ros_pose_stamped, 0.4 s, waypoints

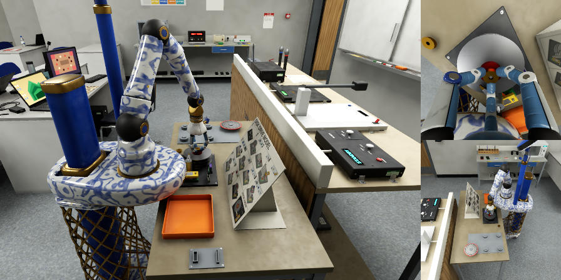R 229 294 897, 1 1 -100, 60 -80 0, 22, tips 0 -19 146, 17 9 146, -16 10 146. Base. Camera 452 -749 1512, -13 87 -47, 99 15 0
pose: {position: {x: 0.2292, y: 0.2936, z: 0.8966}, orientation: {x: -0.949, y: -0.314, z: -0.004, w: 0.003}}
gripper: {position: 0.0224}
thumb: {thumb_x: 0.0000, thumb_y: -0.0188, thumb_z: 0.1457}
index: {index_x: 0.0170, index_y: 0.0094, index_z: 0.1458}
middle: {middle_x: -0.0165, middle_y: 0.0101, middle_z: 0.1459}
base: {forward: 0.0000, left: 0.0000, turn_left: 0.000}

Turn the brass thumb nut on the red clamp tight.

pose: {position: {x: 0.2288, y: 0.2930, z: 0.8973}, orientation: {x: -0.988, y: 0.153, z: -0.004, w: 0.002}}
gripper: {position: 0.0077}
thumb: {thumb_x: 0.0000, thumb_y: -0.0023, thumb_z: 0.1370}
index: {index_x: -0.0059, index_y: 0.0010, index_z: 0.1328}
middle: {middle_x: 0.0049, middle_y: -0.0035, middle_z: 0.1321}
base: {forward: 0.0001, left: -0.0001, turn_left: 0.000}
